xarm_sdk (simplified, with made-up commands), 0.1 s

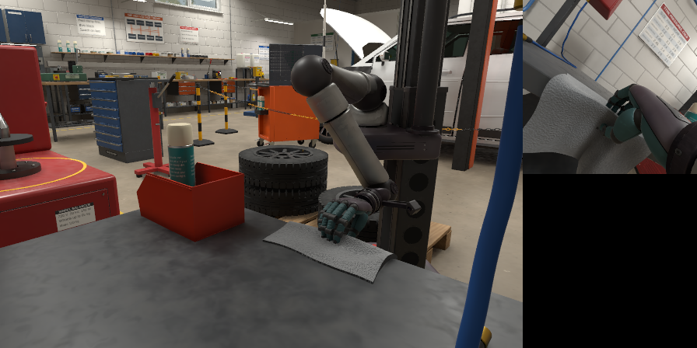R 242 457 -5, 51 51 -69, 48 49 73, 30, tips 15 25 124, 21 70 125, 4 70 125, -13 67 122, -27 68 109. Camera 430 1182 346, -3 -97 -26, -100 3 0
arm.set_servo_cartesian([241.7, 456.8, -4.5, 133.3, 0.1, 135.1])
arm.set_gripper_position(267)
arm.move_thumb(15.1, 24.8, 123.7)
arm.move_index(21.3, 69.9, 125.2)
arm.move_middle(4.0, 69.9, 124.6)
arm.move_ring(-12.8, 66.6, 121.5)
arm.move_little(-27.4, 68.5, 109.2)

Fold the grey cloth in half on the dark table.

arm.set_servo_cartesian([241.8, 456.1, -3.2, 133.1, 0.1, 135.1])
arm.set_gripper_position(107)
arm.move_thumb(16.1, 32.8, 122.6)
arm.move_index(20.3, 66.2, 124.2)
arm.move_middle(4.0, 67.7, 124.6)
arm.move_ring(-12.8, 65.4, 121.6)
arm.move_little(-27.3, 67.3, 109.2)
